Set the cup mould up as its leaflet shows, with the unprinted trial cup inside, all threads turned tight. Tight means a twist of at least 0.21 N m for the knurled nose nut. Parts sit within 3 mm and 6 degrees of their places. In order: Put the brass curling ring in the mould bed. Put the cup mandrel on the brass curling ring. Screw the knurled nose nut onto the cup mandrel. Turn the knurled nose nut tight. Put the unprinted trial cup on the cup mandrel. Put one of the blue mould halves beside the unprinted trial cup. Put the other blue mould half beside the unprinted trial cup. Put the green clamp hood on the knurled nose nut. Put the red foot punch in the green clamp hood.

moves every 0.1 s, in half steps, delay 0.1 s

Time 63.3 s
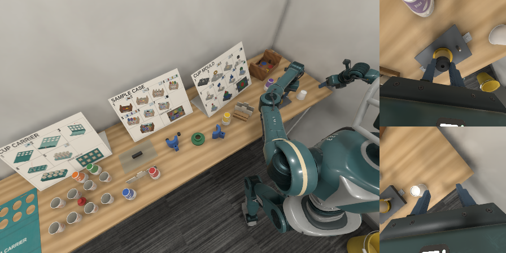C559 R690711432498590543600500506063e742661352 L628720426500600500590500456032e579662368

L501500498498608499500
L501500498500608497500
L500500497500608497500
L500500497498610499500e498506499
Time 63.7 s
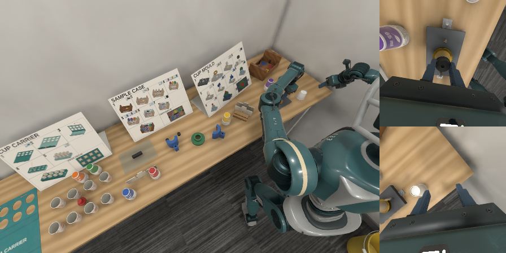C559 R690711432498590543600500506063e742661352 L628720426500600500541500409032e579662369

L500500497500608500500
L501500498498608499500
L501502498498608499500
L501502498500608500500
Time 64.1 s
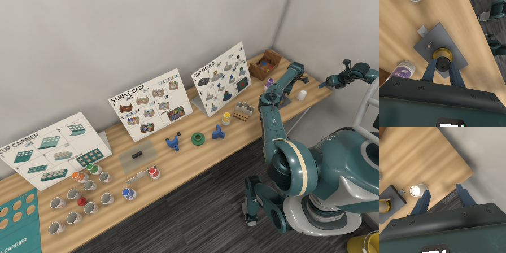C559 R690711432498590543600500506063e742661352 L628720426500600500455500411032e579662369

L500502497500608500500
L501502498500610500500
L501502498498610499500
L501502498498608499500
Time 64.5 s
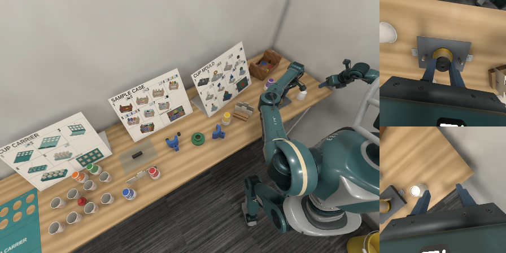C559 R690711432498590543600500506063e742661352 L628720426500600500408500461032e579661369

L501502498500608500500
L501502498500600500500
L501502498498564499500
L501502498498526499500
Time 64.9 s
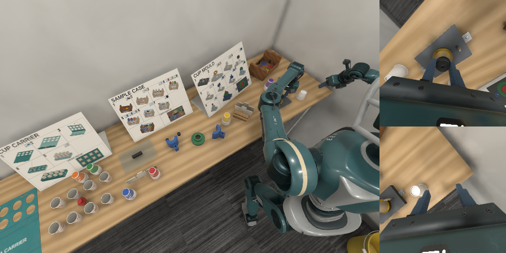C559 R690711432498590543600500506063e742661353 L628720426500600500409500542032e579661369

hold
hold
L501502498500498500510
L501502498500498500509
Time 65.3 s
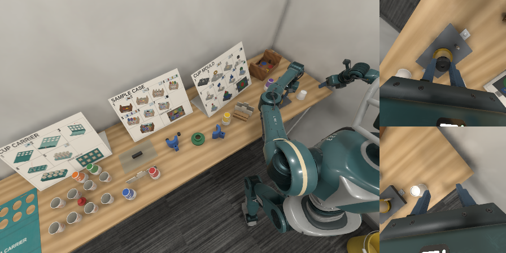C559 R690711432498590543600500506063e742661352 L628720426500600500412500547032e579661369

hold
hold
L497498500500492500500
L499498502500456500500
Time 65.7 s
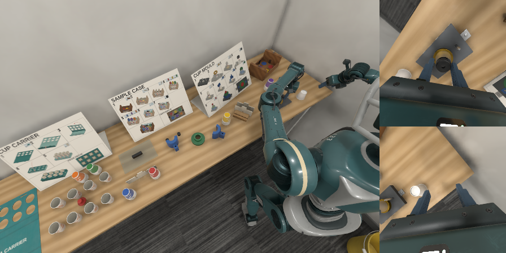C559 R690711432498590543600500506063e742661352 L628721426500600500411500546041e579661369

L500500500500416500500
L500500500500396500500
L500500500500392500500
L500500500500392500500
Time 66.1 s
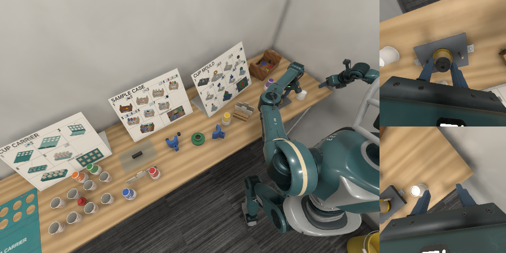C559 R690711432498590543600500506063e742661352 L628720426500600500401500487041e579661369

L500500500500392500500
L500500500500392500500
L500500500500392500500
L500500500499390502500
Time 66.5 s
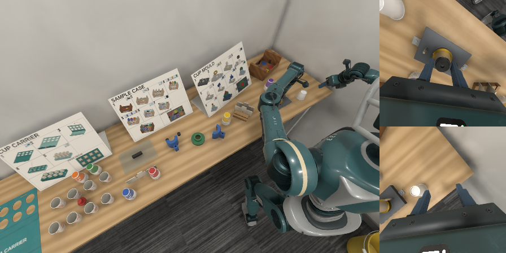C559 R690711432498590543600500506063e742661352 L628720426500600500432500427041e579661369

L500500500499390502500
L502500501500392500500
L500500500502392501500e498510499
L500500500502392501500
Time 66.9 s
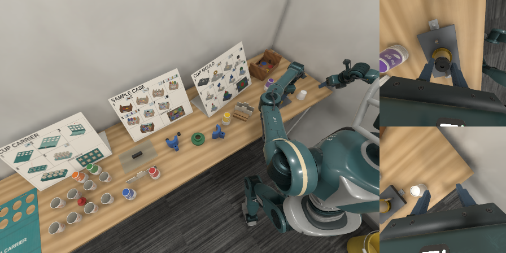C559 R690711432498590543600500506063e742661352 L628720426500600500514500401041e579662369

L500500500500392500500
L500500500500392500500
L500500500500392500500
L500500500500392500500
